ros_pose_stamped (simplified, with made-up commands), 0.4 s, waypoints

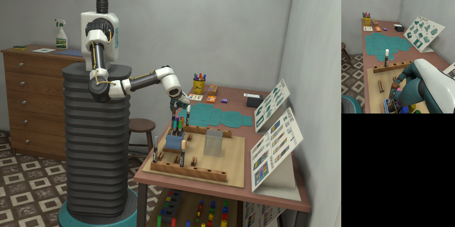R 415 -271 210, -23 40 -89, 74 66 11, 4, tips 16 34 124, 16 60 125, 7 45 62, -10 43 56, -22 42 51. Base. Camera 411 -1879 731, -1 95 -32, 100 3 7
pose: {position: {x: 0.4153, y: -0.2714, z: 0.2103}, orientation: {x: -0.385, y: -0.892, z: -0.143, w: 0.190}}
gripper: {position: 0.0038}
thumb: {thumb_x: 0.0163, thumb_y: 0.0336, thumb_z: 0.1243}
index: {index_x: 0.0156, index_y: 0.0596, index_z: 0.1254}
middle: {middle_x: 0.0067, middle_y: 0.0452, middle_z: 0.0623}
ring: {ring_x: -0.0102, ring_y: 0.0428, ring_z: 0.0559}
little: {little_x: -0.0219, little_y: 0.0417, little_z: 0.0506}
base: {forward: 0.0000, left: 0.0000, turn_left: 0.000}

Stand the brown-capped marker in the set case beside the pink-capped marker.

pose: {position: {x: 0.4152, y: -0.2694, z: 0.1743}, orientation: {x: -0.384, y: -0.890, z: -0.148, w: 0.195}}
gripper: {position: 0.0000}
thumb: {thumb_x: 0.0163, thumb_y: 0.0459, thumb_z: 0.1202}
index: {index_x: 0.0176, index_y: 0.0465, index_z: 0.1214}
middle: {middle_x: 0.0066, middle_y: 0.0448, middle_z: 0.0631}
ring: {ring_x: -0.0105, ring_y: 0.0424, ring_z: 0.0556}
little: {little_x: -0.0213, little_y: 0.0413, little_z: 0.0511}
base: {forward: 0.0004, left: 0.0005, turn_left: 0.000}
